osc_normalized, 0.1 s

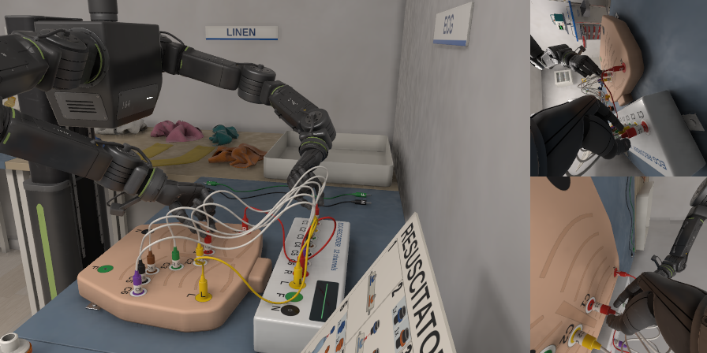R 392 -277 85, 70 -27 -66, 35 94 -2, 6, tips 13 26 104, 13 53 106, 5 37 61, -8 34 55, -18 32 49. L 579 -142 104, 52 -57 -64, 77 63 6, 7, tips 12 -26 104, 13 -53 105, 6 -37 61, -8 -33 54, -18 -33 48. Base. Camera 662 -994 431, -21 93 -30, 98 22 0

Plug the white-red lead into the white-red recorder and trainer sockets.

[-0.003, -0.002, -0.004, 0.000, 0.000, 0.000, 0.98, 0.001, 0.010, 0.000, 0.007, -0.014, 0.001, 0.000, 0.000, 0.000, 0.000, 0.000, 0.000, 0.000, 0.000, 0.000, 0.004, 0.000, -0.004, 0.000, 0.000, 0.000, 0.94, 0.000, 0.000, 0.000, 0.000, 0.010, 0.001, 0.000, 0.000, 0.000, 0.000, 0.000, 0.000, 0.000, 0.000, 0.000, 0.000, 0.000, 0.000]
